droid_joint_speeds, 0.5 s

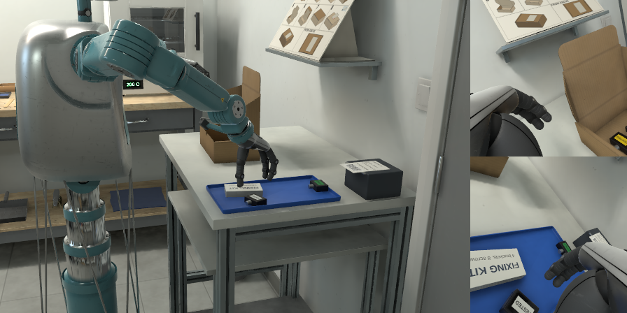R joints -1 103 -24 118 78 -22 16, 397 -412 998, 0 0 -100, 94 33 0, 75, tips 15 1 125, 21 91 126, 4 92 126. L joints 8 65 5 120 86 -55 13, 446 291 1113, 11 -47 -88, -93 27 -26, 80, tips 15 1 124, 21 -94 125, 4 -94 126. Torso joints 384. Base. Camera -85 -1526 1442, 34 89 -30, 93 -35 1

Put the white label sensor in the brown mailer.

[-0.08, -0.24, 0.04, -0.08, -0.22, -0.07, 0.01, 0.30, 0.000, 0.008, 0.000, 0.000, -0.006, 0.000, 0.000, -0.009, 0.000, 0.00, 0.00, 0.00, 0.00, 0.00, 0.00, 0.00, 0.16, 0.000, 0.000, 0.000, 0.000, 0.000, 0.000, 0.000, 0.000, 0.000, 0.000, 0.000, 0.000, 0.000]
